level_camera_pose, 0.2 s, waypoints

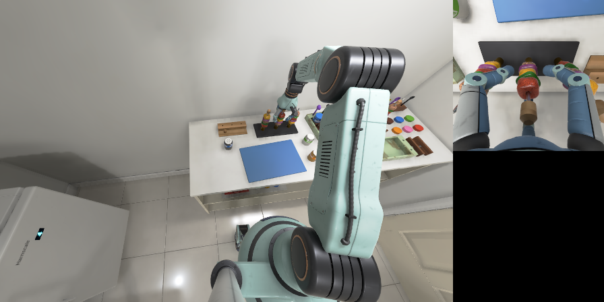R 294 624 564, 0 100 0, -92 0 38, 56, tips 0 -36 147, 31 18 147, -31 18 147. Base. Camera 731, 0 87 49, 100 0 0
R574656391500600500408500538056t500500500i500500500m500500500 B500500500

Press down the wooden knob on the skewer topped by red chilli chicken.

R574661391500600500408500538056i501500500
